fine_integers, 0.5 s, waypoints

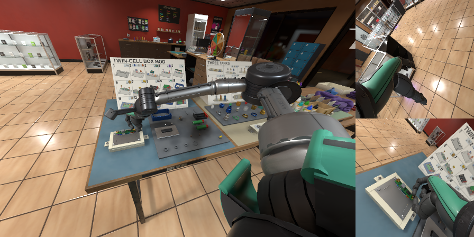R 535 -194 38, 6 1 -100, 100 -4 6, 0, tips 13 37 107, 23 54 109, 7 44 73, -10 40 65, -21 40 58. L 477 359 298, 0 0 -100, -85 -53 0, 96, tips 15 12 123, 21 -106 124, 4 -106 125, -13 -107 122, -28 -104 102. Base. Head -40 30. Camera 130 -59 400, 59 -56 -59, -64 -76 9
53505,-19382,3822,22405,21511,685,0,1257,3668,10688,2333,5424,10895,674,4434,7273,-963,4038,6499,-2147,4017,5850,47710,35940,29755,-27475,15218,-26,9600,1509,1198,12309,2108,-10566,12423,399,-10620,12530,-1252,-10689,12155,-2812,-10440,10220,0,0,0,-7038,5224

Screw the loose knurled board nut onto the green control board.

53465,-19373,3688,22411,21512,669,0,2027,4090,10446,1907,5054,10589,672,4434,7205,-963,4040,6513,-2118,4017,5778,47729,35963,29745,-27476,15217,-26,9600,1509,1198,12309,2108,-10566,12424,399,-10620,12530,-1252,-10689,12155,-2812,-10440,10220,0,-1,0,-7033,5225
